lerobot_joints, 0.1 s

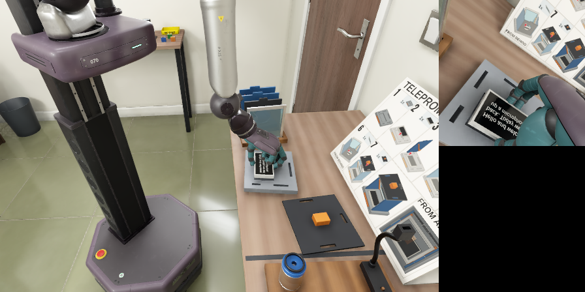R joints -32 76 -9 100 -17 -35 16, 482 222 43, -1 0 -100, 83 55 -1, 50, tips 15 13 124, 24 78 125, 6 78 125, -10 43 56, -22 42 51. Torso joints 879. Base. Camera 767 -311 592, -51 59 -63, 78 63 -4
{"j1.pos": -32.1, "j2.pos": 76.3, "j3.pos": -9.2, "j4.pos": 100.1, "j5.pos": -16.7, "j6.pos": -34.6, "j7.pos": 16.4, "grip.pos": 52, "thumb_x.pos": 14.9, "thumb_y.pos": 12.9, "thumb_z.pos": 124.4, "index_x.pos": 23.7, "index_y.pos": 78.3, "index_z.pos": 125.2, "middle_x.pos": 6.4, "middle_y.pos": 78.2, "middle_z.pos": 125.4, "ring_x.pos": -10.0, "ring_y.pos": 43.4, "ring_z.pos": 55.8, "little_x.pos": -21.7, "little_y.pos": 41.5, "little_z.pos": 51.3, "t1.pos": 878.8, "forward.pos": 0.0, "left.pos": 0.0, "turn_left.pos": 0.0}

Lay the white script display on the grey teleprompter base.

{"j1.pos": -32.3, "j2.pos": 77.4, "j3.pos": -9.3, "j4.pos": 99.4, "j5.pos": -16.1, "j6.pos": -35.2, "j7.pos": 16.1, "grip.pos": 37, "thumb_x.pos": 16.5, "thumb_y.pos": 40.2, "thumb_z.pos": 119.3, "index_x.pos": 22.5, "index_y.pos": 65.0, "index_z.pos": 123.3, "middle_x.pos": 6.1, "middle_y.pos": 65.3, "middle_z.pos": 122.3, "ring_x.pos": -10.3, "ring_y.pos": 42.9, "ring_z.pos": 55.9, "little_x.pos": -21.2, "little_y.pos": 41.3, "little_z.pos": 51.6, "t1.pos": 878.9, "forward.pos": 0.0, "left.pos": 0.1, "turn_left.pos": 0.0}
